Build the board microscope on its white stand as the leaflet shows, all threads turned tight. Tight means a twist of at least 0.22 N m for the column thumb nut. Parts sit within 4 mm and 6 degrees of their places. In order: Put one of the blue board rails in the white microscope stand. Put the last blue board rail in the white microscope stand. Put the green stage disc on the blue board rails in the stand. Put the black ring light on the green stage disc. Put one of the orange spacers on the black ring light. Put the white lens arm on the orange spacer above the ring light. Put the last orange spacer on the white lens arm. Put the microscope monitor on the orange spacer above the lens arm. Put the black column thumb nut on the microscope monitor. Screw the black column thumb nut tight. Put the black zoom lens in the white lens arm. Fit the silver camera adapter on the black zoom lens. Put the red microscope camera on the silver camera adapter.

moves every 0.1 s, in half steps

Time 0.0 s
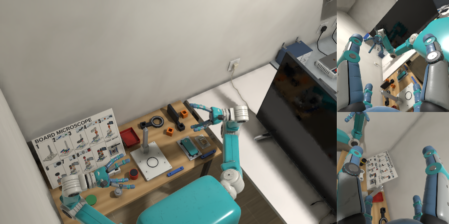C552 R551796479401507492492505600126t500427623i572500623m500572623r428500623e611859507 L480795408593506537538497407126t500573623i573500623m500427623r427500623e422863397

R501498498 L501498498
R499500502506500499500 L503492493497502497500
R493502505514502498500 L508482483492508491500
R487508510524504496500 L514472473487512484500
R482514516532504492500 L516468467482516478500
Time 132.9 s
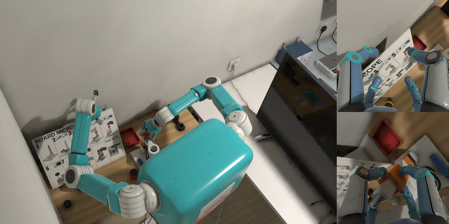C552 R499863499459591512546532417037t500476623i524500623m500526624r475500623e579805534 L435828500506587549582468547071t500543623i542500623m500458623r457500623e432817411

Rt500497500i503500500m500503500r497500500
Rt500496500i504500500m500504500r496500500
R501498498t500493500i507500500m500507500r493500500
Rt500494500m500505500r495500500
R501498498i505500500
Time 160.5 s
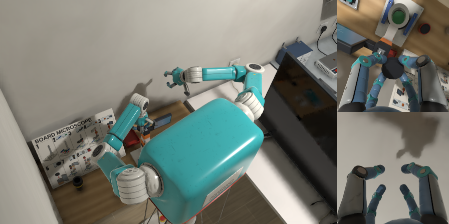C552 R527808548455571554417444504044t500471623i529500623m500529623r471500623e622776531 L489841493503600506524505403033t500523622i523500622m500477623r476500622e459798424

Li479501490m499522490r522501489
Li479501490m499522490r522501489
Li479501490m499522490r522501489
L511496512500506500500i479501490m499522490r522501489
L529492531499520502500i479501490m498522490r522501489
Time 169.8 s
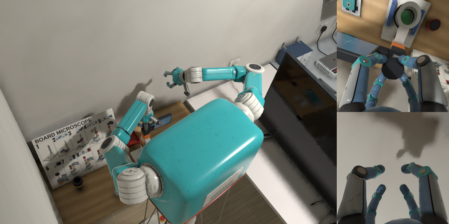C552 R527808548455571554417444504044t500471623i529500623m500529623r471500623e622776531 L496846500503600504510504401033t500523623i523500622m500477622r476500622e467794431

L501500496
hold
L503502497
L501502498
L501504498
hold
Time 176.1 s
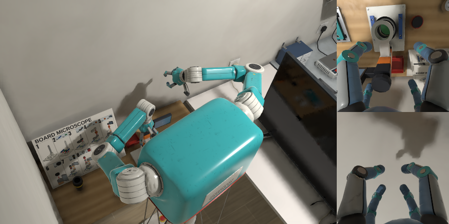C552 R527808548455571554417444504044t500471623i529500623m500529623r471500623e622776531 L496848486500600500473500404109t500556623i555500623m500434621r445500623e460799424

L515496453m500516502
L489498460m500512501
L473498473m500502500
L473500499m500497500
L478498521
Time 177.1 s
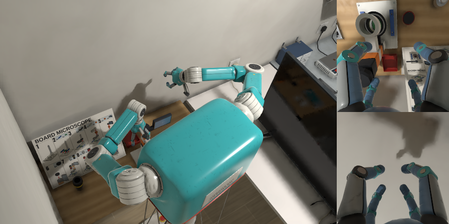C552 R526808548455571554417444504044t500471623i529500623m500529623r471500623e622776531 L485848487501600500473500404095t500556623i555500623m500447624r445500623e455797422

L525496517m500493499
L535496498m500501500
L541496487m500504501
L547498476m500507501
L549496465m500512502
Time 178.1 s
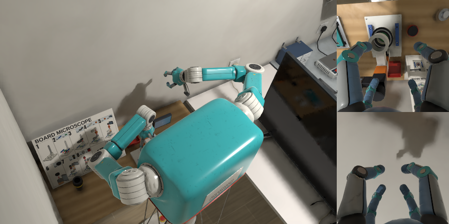C552 R527808548455571554417444504044t500471623i529500623m500529623r471500623e622776531 L495848478500600500473500404093t500556623i555500623m500449624r445500623e456802418

L476498520
L470498527
L455498533m500493499
L456502545m500486499
L477502548m500482498
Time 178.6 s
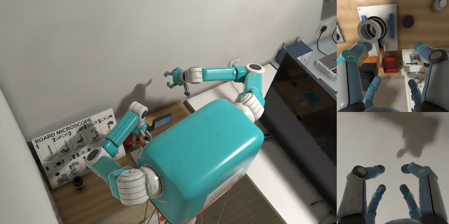C552 R527808547455571554417444504044t500471623i529500623m500529623r471500623e622776531 L485848485500600500473500404089t500556623i555500623m500454624r445500623e454798420

L505500535m500483498
L523496516m500495499
L535496498m500502500
L541496487
L549498475m500506501e510510498
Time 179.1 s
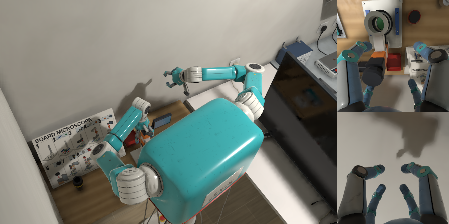C552 R526808548455571554417444504044t500471623i529500623m500529623r471500623e622776531 L491848489500600500474500403107t500556623i555500623m500435621r445500623e459797424

L550496463m500511502
L535496454m500515503
L515496453m500516502
L503498471m500511501
Lm500501500
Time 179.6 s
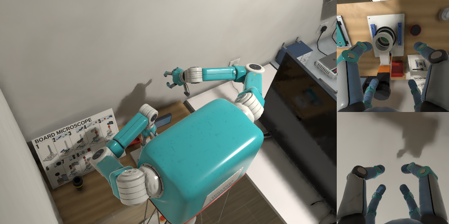C552 R527808547455571554417444504044t500471623i529500623m500529623r471500623e622776531 L498848480500600500473500404094t500556623i555500623m500449623r445500623e458801421

Lm500496500
hold
Lm500496500
hold
L494498495
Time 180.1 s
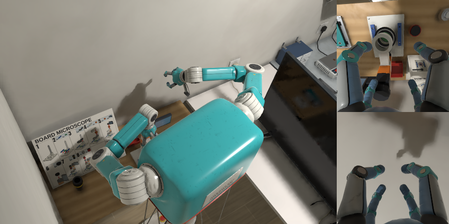C552 R527808548455571554417444504044t500471623i529500623m500529623r471500623e622776531 L498848480500600500473500404098t500556623i555500623m500445624r445500623e458801421

L478498482
L470498486
L474498507
L473498527
L461498533
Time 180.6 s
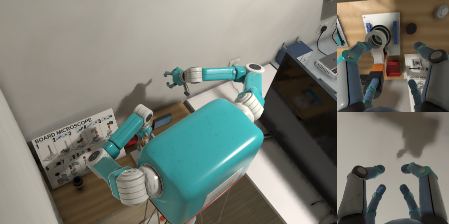C552 R527807547454571554417444504044t500471623i529500623m500529623r471500623e622776531 L492848480501600500472500404090t500556623i555500623m500453624r445500623e455800419

L454500538m500490499
L465502546m500483498
L492502542m500482498
L516498528m500486498
L531496507m500498500
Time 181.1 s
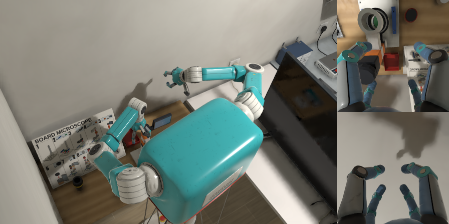C552 R527808548455571554417444504044t500471623i529500623m500529623r471500623e622776531 L486849490501600500473500404102t500556623i555500623m500440623r445500623e456796424

L538496492m500503501
L543498481m500506501
L549498471m500509501
L541496459m500514502
L525496450m500516502
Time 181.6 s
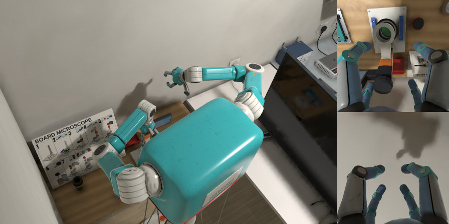C552 R527808548454571554417444504044t500471623i529500623m500529623r471500623e622776531 L497848485500600500473500404105t500556623i555500623m500437622r445500623e460799423

L499498453m500515502
L479500465m500505501
L471500485m500498500
L475498508m500495500
L474496526
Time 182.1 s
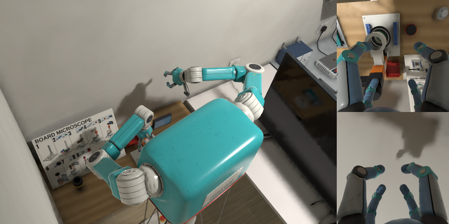C552 R527808548455571554417444504044t500471623i529500623m500529623r471500623e622776531 L493849479500600500473500404095t500556623i555500623m500448624r445500623e455801418

L462496531
L454500538m500490499
L465502546m500483498
L492502542m500482498
L516498528m500486498
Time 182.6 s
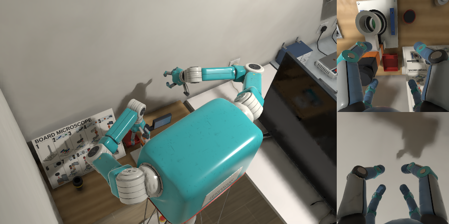C552 R526808548455571554417444504044t500471623i529500623m500529623r471500623e622776531 L485849488501600500473500404098t500556623i555500623m500444623r445500623e455797422

L529496508m500498500
L538496492m500503500
L543498481m500505501
L551498469m500509501
L544496458m500513502
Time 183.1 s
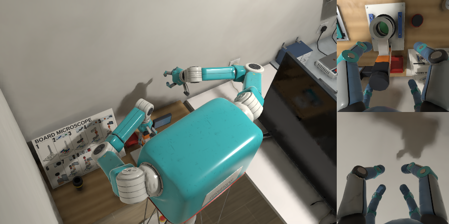C552 R526808548455571554417444504044t500471623i529500623m500529623r471500623e622776531 L495849487500600500474500404109t500556623i555500623m500434621r445500623e460798424

L525496450m500516502
L498498455m500514502
L478498467m500504501
L471498485m500498500
L475498508m500495500
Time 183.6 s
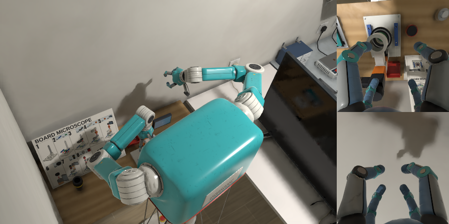C552 R527808548455571554417444504044t500471623i529500623m500529623r471500623e622776531 L495849478500600500473500404094t500556623i555500623m500449624r445500623e456802418

L474498526
L462498531
L454500538m500490499
L464502548m500483498
L490502544m500482498
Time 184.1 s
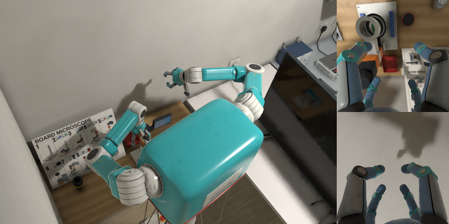C552 R526808548455571554417444504044t500471623i529500623m500529623r471500623e622776531 L485849486501600500473500404093t500556623i555500623m500450624r445500623e454798421

L516498525m500490499
L531496507m500499500
L538496492m500503500
L546498481m500505500e510506500
L551498469m500509501
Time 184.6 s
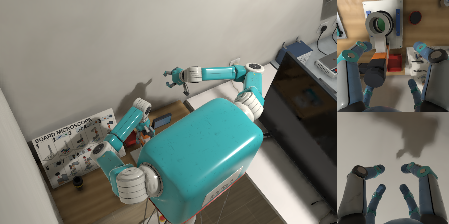C552 R526808548455571554417444504044t500471623i529500623m500529623r471500623e622776531 L492849489500600500474500403108t500556623i555500623m500434621r445500623e459797425

L542494457m500513502
L525496450m500516502
L500498456m500515502
L478500467m500504501
L471498485500500500500m500498500
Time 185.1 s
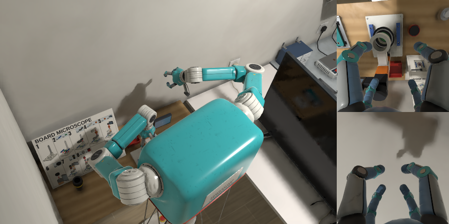C552 R527808548455571554417444504044t500471623i529500623m500529623r471500623e622776531 L496849479500600500473500404093t500556623i555500623m500449623r445500623e456801419

L475498508m500495500
L476498524
L462498531
L456500539m500490499
L464502548m500483499
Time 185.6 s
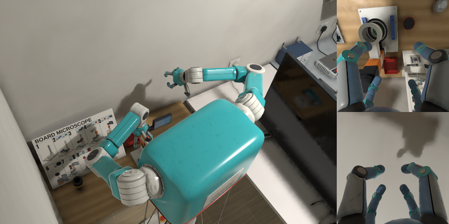C552 R527807547454570554417444504044t500471623i529500623m500529623r471500623e622776531 L487849483500600501473501404086t500556623i555500623m500457624r445500623e453798420

L486502540m500481498
L501498518m500486498
Lm500498499
L500496497m500503500
Lm500505501
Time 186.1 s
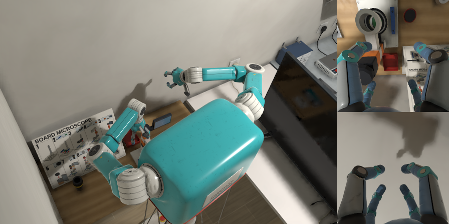C552 R527808547455571554417444504044t500471623i529500623m500529623r471500623e622776531 L485849488500600500473500404102t500556623i555500623m500441622r445500623e455796423

hold
L503496500
L512496502
L522498508
L534498502
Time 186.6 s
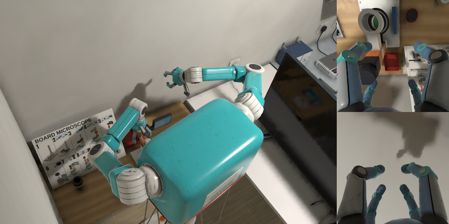C552 R527808548455571554417444504044t500471623i529500623m500529623r471500623e622776531 L487849489500600500473500404098t500556623i555500623m500444623r445500623e457796424

L544496490
L554496474
L551496462m500507501
L536496452m500513502
L513496452m500514502
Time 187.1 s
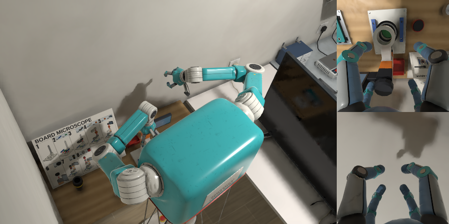C552 R527808548454571554417444504044t500471623i529500623m500529623r471500623e622776531 L498849484500600500473500404102t500556623i555500623m500440623r445500623e460800423

L489498460m500509501
L473500473m500501500
L473500496m500498500
L475498518m500497500
L469496529
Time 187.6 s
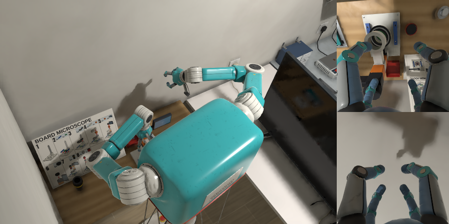C552 R527808548455571554417444504044t500471623i529500623m500529623r471500623e622776531 L493849479500600500473500404095t500556623i555500623m500448624r445500623e455801419

L454498535m500493499
L456500545m500486499
L477502548m500481498
L505500535m500483498
L523496516m500495499
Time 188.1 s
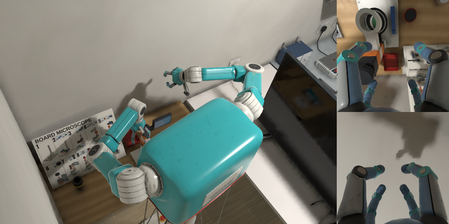C552 R527808548455571554417444504044t500471623i529500623m500529623r471500623e622776531 L485849489500600500473500404101t500556623i555500623m500442623r445500623e456796423

L535496498m500502500
L541496487
L549496478m500506501
L550496463m500511502
L536496452m500515503
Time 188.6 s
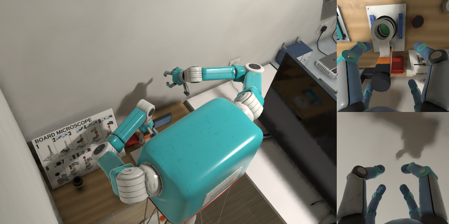C552 R527808548455571554417444504044t500471623i529500623m500529623r471500623e622776531 L496849487500600500474500404108t500556623i555500623m500434621r445500623e460799424

L513496452m500516502
L487498462m500511501
L473500473m500501500
L473498496m500496500
L478496518
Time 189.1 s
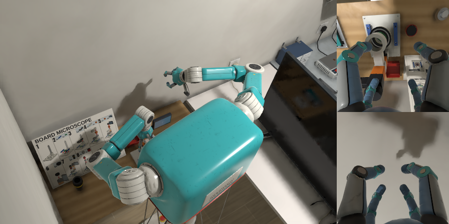C552 R527808548455571554417444504044t500471623i529500623m500529623r471500623e622776531 L493849478500600500473500404094t500556623i555500623m500448624r445500623e455802418

L469498529
L455500533m500494499
L455502543m500486499
L474502548m500482499
L504500537m500484498
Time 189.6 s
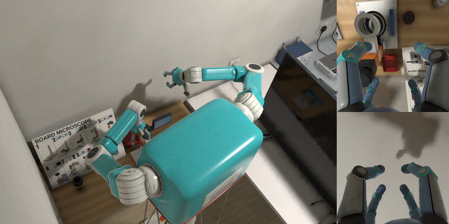C552 R526808548455571554417444504044t500471623i529500623m500529623r471500623e622776531 L485849487501600500473500404096t500556623i555500623m500446624r445500623e455797422

L525496517m500494499
L535496498m500501500
L540496486m500504501
L549498475m500506501
L552496465m500511502
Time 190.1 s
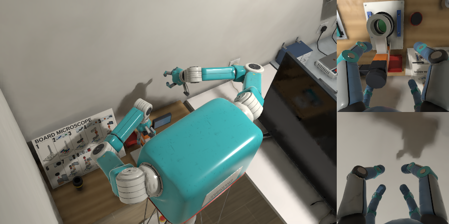C552 R526808548455571554417444504044t500471623i529500623m500529623r471500623e622776531 L493849488500600500474500403109t500556623i555500623m500433621r445500623e459798424

L538494453m500516502e495514483
L515496450m500517502
L487500462m500511501
L472500475m500501500
L473498496m500496500
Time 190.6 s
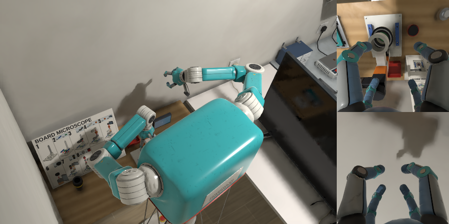C552 R527808548455571554417444504044t500471623i529500623m500529623r471500623e622776531 L495849478500600500473500404093t500556623i555500623m500450623r445500623e455801418

L478496518m500495500
L469496529m500496500
L457498535m500494499
L455502543m500487499
L473504550m500481499
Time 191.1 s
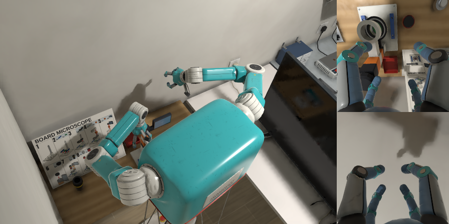C552 R527807547455571554417444504044t500471623i529500623m500529623r471500623e622776531 L486849484500600500473500404088t500556623i555500623m500455624r445500623e453798420

L509500553m500482498
L526494547m500493499
L523494526m500501500
L507498508m500504501
hold
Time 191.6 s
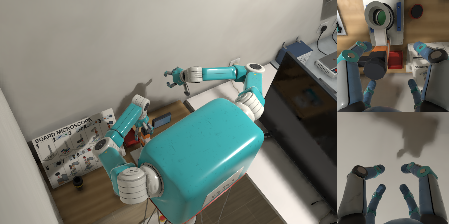C552 R527808548455571554417444504044t500471623i529500623m500529623r471500623e622776531 L488849494500600500473500404101t500556623i555500623m500442623r445500623e460794428

Lm500503500
L506496499t500496500i496500500m500504500r505500500
L523496513t500489500i488500500m500512500r512500500
L538496526t500489500m500512500r512500500
L536498522500498500500t500492500i488500500m500512500r512500500
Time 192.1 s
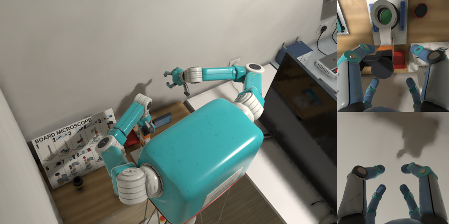C552 R527808548455571554417444504044t500471623i529500623m500529623r471500623e622776531 L492849497500600500473500404082t500547623i547500623m500452623r454500623e464793431

L522498510500496500500t500495500i488500500m500512500r512500500
L507496501500496500500t500496500i488500500m500512500r512500500
L501496498502496501500t500495500i488500500m500512500r511500500
L501498498502496501500t500489500i495500500m500505500r505500500
L504498498500494500500t500488500i495500500m500505500r504500500
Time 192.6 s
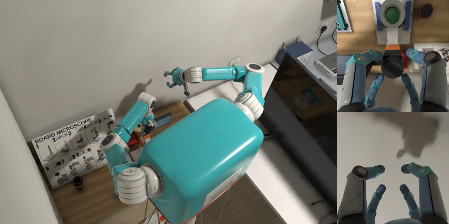C552 R527808548455571554417444504044t500471623i529500623m500529623r471500623e622776531 L495849499500600501477500403058t500539623i532500623m500467623r468500623e467792432

L501498498500492500500t500493498i490500497m500510497r510500497
L500498497500492500500t500497500i498500500m500503500r502500500
L501498498500490500500t500493499i491500498m500509498r508500498
L501496498500488500500t500486496i484500494m500516494r516500494
L501496498500484500500t500500501i503500501m500498501r497500501
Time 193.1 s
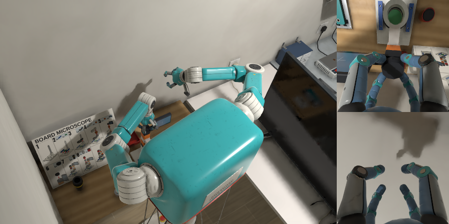C552 R527808548455571554417444504044t500471623i529500623m500529623r471500623e622776531 L495849499500600500486500401038t500526622i525500622m500475622r475500622e468793432

L500496500500482500500t500504501i506500501m500495501r495500501
L501496498500482500500t500505501m500494501r494500501
L501498498500482500500m500496501r496500501
L501498498500482500500t500501500i501500500m500499500r499500500
L500498500500484500500
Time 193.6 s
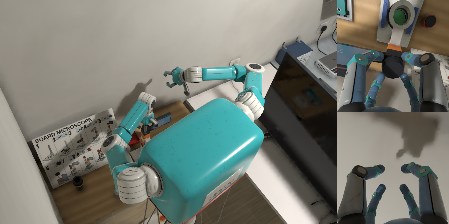C552 R527808548455571554417444504044t500471623i529500623m500529623r471500623e622776531 L495849499500600500503500400048t500530623i530500623m500470623r469500623e468794432

L501498498500488500500t500499500i499500500r501500500
L501498498500492500500
L501496498500496500500
hold
hold
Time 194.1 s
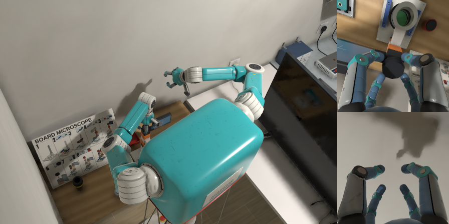C552 R527808548455571554417444504044t500471623i529500623m500529623r471500623e622776531 L495849499500600500509500400046t500529623i530500623m500470623r470500623e469794432

Lt500496500i496500500m500504500r504500500
Lt500495500i495500500r505500500
Lt500495500i495500500m500504500r505500500
Lt500499500i495500500m500504500r505500500
Li499500500m500504500r500500499
Lt500494498i493500497m500506498r507500497
Lt500484493i479500490m500519491r521500490
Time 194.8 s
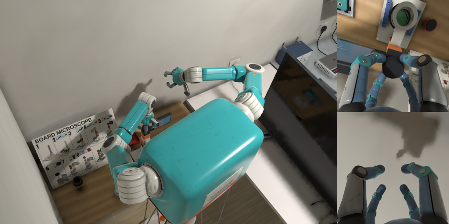C552 R527808548455571554417444504044t500471623i529500623m500529623r471500623e622776531 L495849499500600500509500400037t500526623i525500623m500475623r474500623e469794432

Lt500475488i468500481m500531482r533500482
Lt500474486i465500478m500533479r535500479
Li466500479
Lm500532480r533500480
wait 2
L500496500500514500500
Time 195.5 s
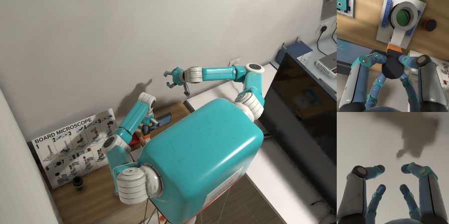C552 R527808548455571554417444504044t500471623i529500623m500529623r471500623e622776531 L495849499500600500510500400034t500524623i523500622m500476622r476500622e469794432

L501496498500528500500
L501496498502534501500
L501496498502534501500
L501496498500534500500
L501496498500534500500
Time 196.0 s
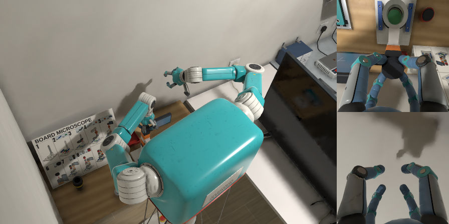C552 R527808548455571554417444504044t500471623i529500623m500529623r471500623e622776531 L495849499500600500481500402034t500523623i523500622m500476622r476500622e468793432

L501496498500534500500
L501496498500534500500
L501496498500534500500
L501496498503532500500
L501496498503520500500
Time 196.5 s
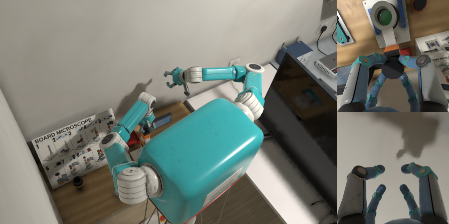C552 R527808548455571554417444504044t500471623i529500623m500529623r471500623e622776531 L495849499500600500452500412034t500523623i523500622m500476622r476500622e466791433

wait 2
Lt500481491i473500486m500526487r526500487
Lt500493498i490500497m500509497r510500497
Lt500501500i501500500m500499500r499500500
Lt500502500i502500500m500498500r498500500
Lt500503500i503500500m500497500r497500500
hold
Lt500502500i502500500m500498500
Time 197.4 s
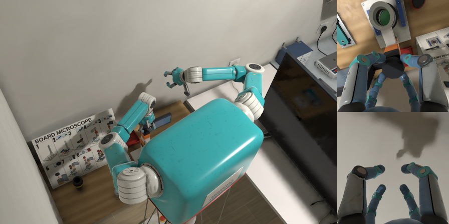C552 R527808548455571554417444504044t500471623i529500623m500529623r471500623e622776531 L495849499500600501449501414042t500528623i527500623m500473623r472500623e466791433

Li502500500
Lt500502500i502500500m500498500r499500500
Li502500500r498500500
L501498498500494500500
L501498498498464499500e502500501
L501498498498434499500i501500500m500499500
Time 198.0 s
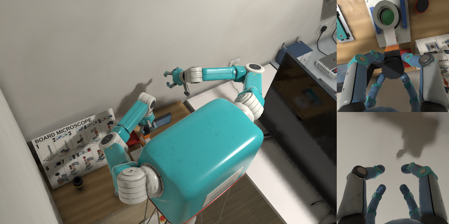C552 R527808548455571554417444504044t500471623i529500623m500529623r471500623e622776531 L495849499500600500466500406046t500530623i530500623m500471623r470500623e466791433

L500496500500420500500
L501496498500424500500
L501496498500452500500
L501498498500482500500
hold
